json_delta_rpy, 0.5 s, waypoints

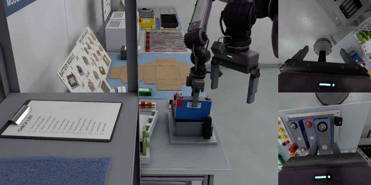R 230 -390 166, 6 -5 -100, 64 76 0, 40. L 513 -6 438, 0 0 -100, 0 -100 0, 110. Base. Camera 1227 492 829, -56 -71 -42, -78 62 -2

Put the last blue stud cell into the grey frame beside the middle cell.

{"right": {"position": {"x": -0.6, "y": -0.4, "z": -14.6}, "rotation": {"roll": -0.3, "pitch": -0.6, "yaw": -0.5}, "grip": 0.27}, "left": {"position": {"x": -0.3, "y": 0.6, "z": 0.0}, "rotation": {"roll": -0.1, "pitch": 0.0, "yaw": 0.0}}}
